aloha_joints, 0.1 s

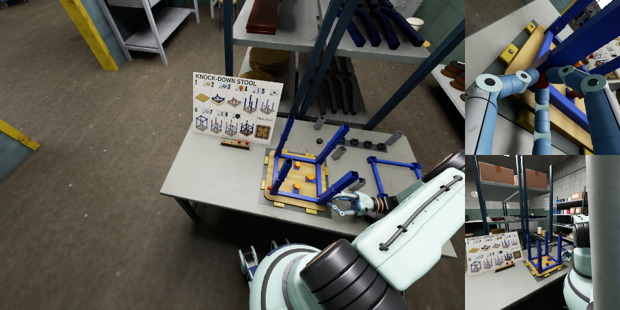R joints 71 76 85 42 96 -100, 189 -263 58, 37 91 -19, 92 -32 25, 10, tips 0 -13 145, 12 6 145, -12 6 145. Torso joints 267. Base. Camera 41 194 783, 54 -12 -84, -21 -98 0
[1.245, 1.330, 1.490, 0.726, 1.674, -1.748, 0.07, 0.000, -0.013, 0.145, 0.012, 0.006, 0.145, -0.012, 0.006, 0.145, 0.267, 0.000, 0.000, 0.000]

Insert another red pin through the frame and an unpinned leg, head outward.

[1.237, 1.323, 1.511, 0.732, 1.662, -1.755, 0.06, 0.000, 0.007, 0.133, -0.014, -0.006, 0.127, 0.013, -0.009, 0.128, 0.267, 0.000, 0.000, 0.000]
